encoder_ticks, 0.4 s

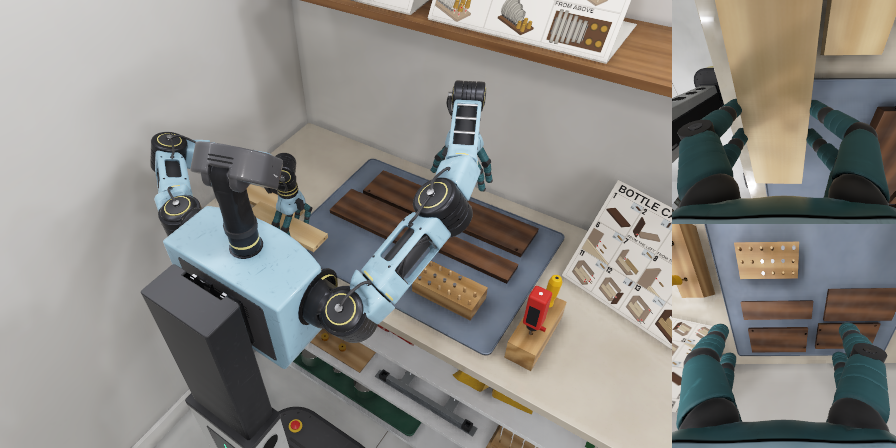R joints 118 17 -113 45 -62 100 114, 597 -192 343, 0 0 -100, 0 100 0, 112, tips 19 -66 131, 19 66 131, -19 66 131, -19 -66 131. L joints 93 62 -111 115 -96 73 53, 418 246 69, 0 -1 -100, 100 -1 0, 63, tips 19 30 130, 19 -49 132, -19 -48 132, -19 31 130. Torso joints 756. Base. Camera -424 -671 1291, 53 47 -71, 60 -79 -8
3391,2247,766,2559,1344,3182,3350,112,19,-66,131,19,66,131,-19,66,131,-19,-66,131,3105,2754,790,3361,951,2876,2655,63,19,30,130,19,-49,132,-19,-48,132,-19,31,130,756,0,0,2048

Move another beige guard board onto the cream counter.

3390,2247,766,2558,1343,3182,3350,112,19,-66,131,19,66,131,-19,66,131,-19,-66,131,3103,2954,784,3317,950,2883,2411,48,19,-4,116,19,11,114,-19,12,112,-19,-17,105,756,0,0,2048
